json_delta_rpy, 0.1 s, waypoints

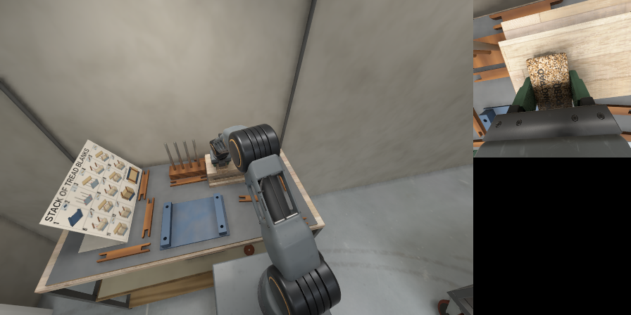R 638 105 155, 38 0 -93, 0 -100 0, 55. Base. Head -12 46. Camera 18 149 818, 68 -14 -72, -20 -98 0

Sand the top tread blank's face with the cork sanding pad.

{"arm": {"position": {"x": -2.5, "y": 67.3, "z": -5.1}, "rotation": {"roll": 0.4, "pitch": 0.1, "yaw": 0.1}, "grip": 0.48}, "base": {"forward": 0.0, "left": 0.0, "turn_left": -0.1}, "head": {"pan": -0.1, "tilt": 0.0}}
